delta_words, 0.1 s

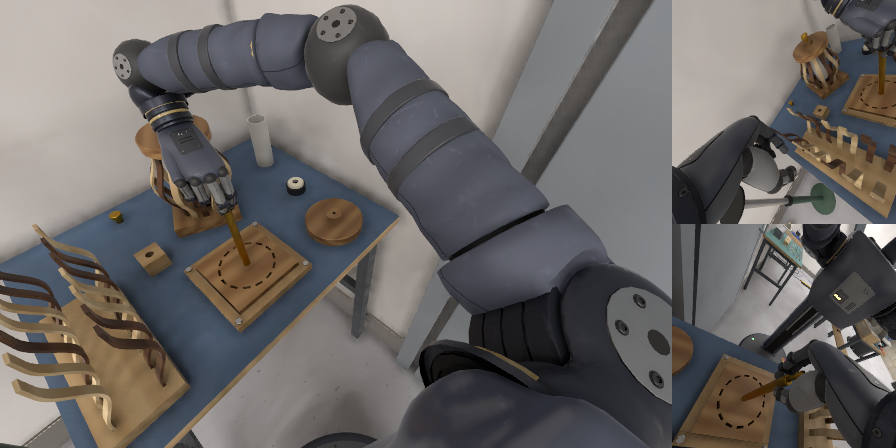R -198 352 377, 2 100 -2, 61 -2 -79, 7, tips 14 35 124, 23 57 125, 6 56 125, -10 43 56, -22 42 51. L -437 259 137, 0 100 0, 33 0 -95, 11, tips 15 -29 124, 15 -65 125, 6 -44 74, -10 -40 66, -22 -39 60. Base. Camera 570, 0 73 68, 100 0 0

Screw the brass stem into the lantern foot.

R right 1 down 1 near 1 cw 26 close 7t503517494i499491497m500494497r500500500l501499501 L right 0 open 1t500500500i500499500m500500500l500500500 B500500500
